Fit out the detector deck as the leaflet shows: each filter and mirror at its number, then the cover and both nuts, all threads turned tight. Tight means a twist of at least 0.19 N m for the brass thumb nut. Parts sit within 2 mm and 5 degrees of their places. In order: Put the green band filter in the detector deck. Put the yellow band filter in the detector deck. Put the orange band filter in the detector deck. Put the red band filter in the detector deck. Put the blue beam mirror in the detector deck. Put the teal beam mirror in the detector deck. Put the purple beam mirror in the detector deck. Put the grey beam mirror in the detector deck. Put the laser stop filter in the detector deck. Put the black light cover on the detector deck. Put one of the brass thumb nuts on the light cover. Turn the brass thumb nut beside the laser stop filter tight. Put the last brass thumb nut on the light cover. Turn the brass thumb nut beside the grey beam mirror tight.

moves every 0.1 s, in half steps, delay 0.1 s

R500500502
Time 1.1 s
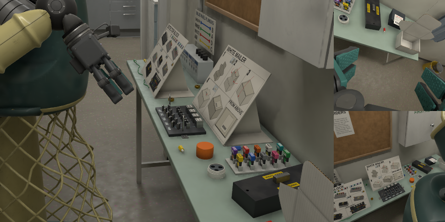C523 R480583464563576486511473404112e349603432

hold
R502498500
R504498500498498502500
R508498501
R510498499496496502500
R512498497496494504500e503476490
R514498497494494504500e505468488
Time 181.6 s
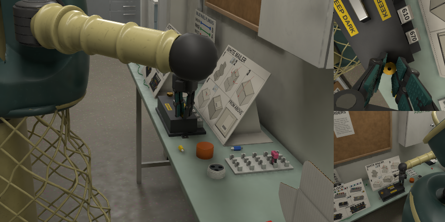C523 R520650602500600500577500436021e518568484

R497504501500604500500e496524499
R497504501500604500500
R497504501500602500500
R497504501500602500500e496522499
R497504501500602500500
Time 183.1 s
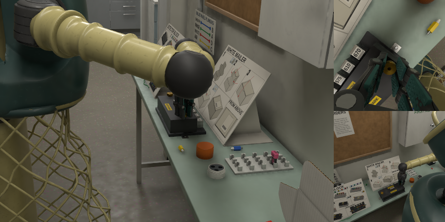C523 R519650602500600500418500443023e516577482

R499500502499476502500
R499498502499452502500
R499500502500426500500e503490503
R499500502500408500500
R500500500500400500500e503486499
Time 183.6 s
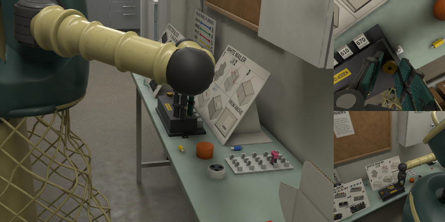C523 R519650602500600500450500413034e517575483

R502498501502398501500
R500498500502398501500e501486503
R500500500500398500500
R500500500500400500500e503484503
R499498502500398500500
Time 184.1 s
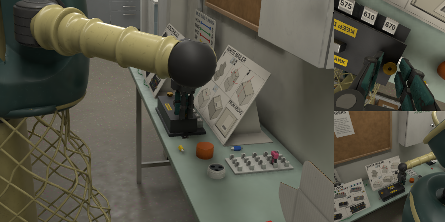C523 R520650602500600500552500414034e518570484

R498500499500398500500e502486501
R500500500502398501500
R500500500501400503500e502486505
R500500500500398500500
R499498502500400500500e503486503
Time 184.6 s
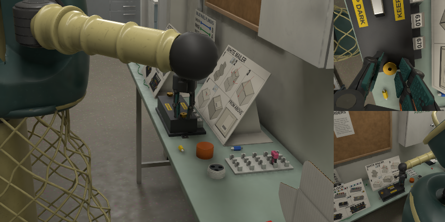C523 R519650602500600500600500495034e518565485

R499498502500400500500
R500500500500398500500e503484503
R500500500500398500500
R499500502500400500500e503490503
R499500502500398500500
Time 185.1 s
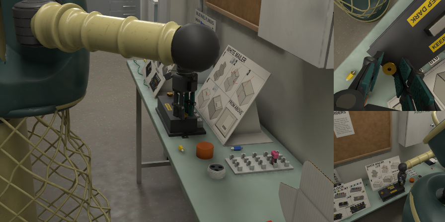C523 R519650602500600500561500580034e519562486

R500500500502398501500
R500500500499398502500e502488501
R500498500500398500500
R499498502500400500500
R499498502500400500500e502488505
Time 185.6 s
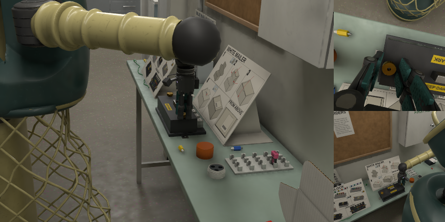C523 R519650602500600500477500597034e520558487

R500500500500398500500
R500500500500398500500e501488503
R500498500500402500500
R499500502500418500500
R499500502500440500500e501494503
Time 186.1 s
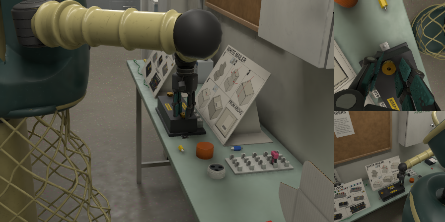C523 R519650602500600500408500539034e520554488

R500500500499466502500
hold
R500500500500500500500
R497500501500502500466
hold
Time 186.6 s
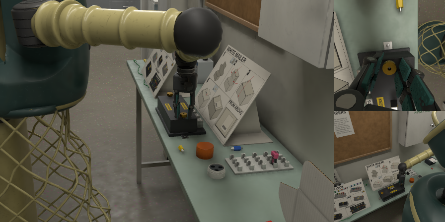C523 R519650602500600500402500518031e520553488

hold
hold
R497500501500504500500
R497500501500524500500
R497500501500548500500
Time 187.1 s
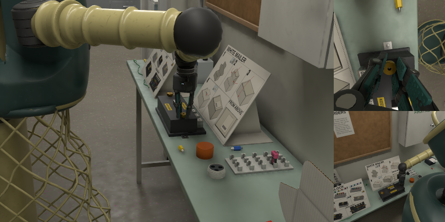C523 R520650602500600500403500526021e520553488

R497500501500572500500e499512497
R497500501500592500500
R497500501500602500500e498516495
R497500501498604499500
R497500501500604500500e498516495
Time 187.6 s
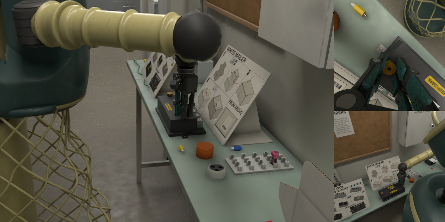C523 R520650602500600500447500585021e520556487

R497500501500602500500e497520492
R497500501500602500500
R497500501500602500500e498516499
R497500501498604499500
R497500501500604500500e498520495
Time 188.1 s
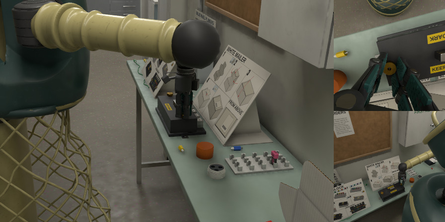C523 R520650602500600500548500587021e519560486

R497500501500604500500
R497500501499602502500e498520499
R499500502499602502500
R499500502500602500500e498514499
R497500501500604500500e497516497
